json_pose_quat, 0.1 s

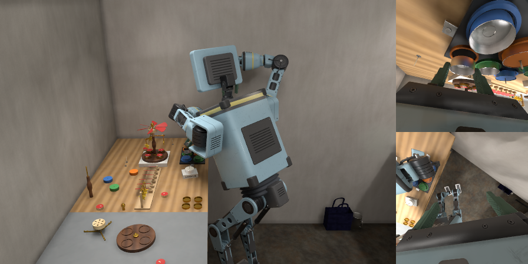R 341 -265 1187, 0 0 -100, 0 -100 0, 110. L 498 -14 855, 28 55 -78, -89 46 0, 55. Base. Camera -1080 1307 1779, 69 -62 -38, -68 -74 -3
{"right": {"position": [0.341, -0.265, 1.187], "rotation": [0.001, -1.000, 0.000, 0.001], "gripper": 0.110}, "left": {"position": [0.498, -0.014, 0.855], "rotation": [0.280, -0.492, 0.806, 0.172], "gripper": 0.055}, "base": [0.000, 0.000, 0.000]}

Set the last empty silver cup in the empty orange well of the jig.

{"left": {"position": [0.497, -0.015, 0.842], "gripper": 0.053}}
